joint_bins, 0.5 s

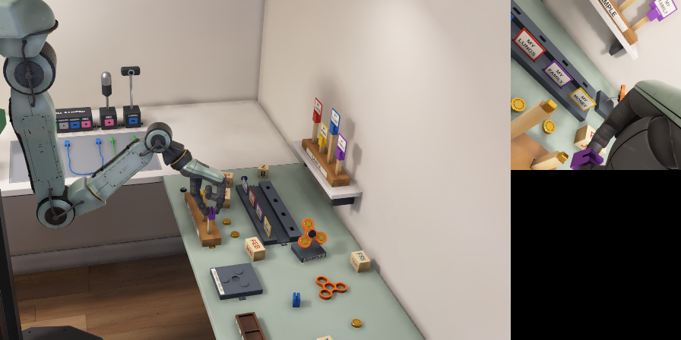R joints -6 -2 133 -12 -89 -9, 529 1 901, 11 -26 -96, 99 9 8, 3, tips 20 40 148, 23 71 150, 8 54 76, -14 52 68. Torso joints 612. Base. Camera 388 -1562 1945, 14 85 -50, 99 -13 6

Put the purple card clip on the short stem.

114 131 127 115 122 143 0 128 128 128 128 128 128 128 128 128 128 128 128 128 128 128 128
